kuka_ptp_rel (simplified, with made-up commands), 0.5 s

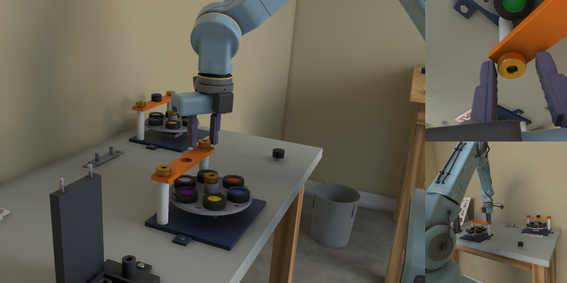R joints -5 33 19 100 -29 57 -130, 547 162 111, 1 0 -100, 56 83 0, 34. Torso joints 506. Base. Camera 224 867 367, 39 -86 -32, -90 -43 5

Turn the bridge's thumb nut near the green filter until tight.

PTP_REL {A1 -3.10, A2 -0.27, A3 -3.66, A4 -0.35, A5 2.43, A6 -0.12, A7 13.32}
GRIP(15.1)
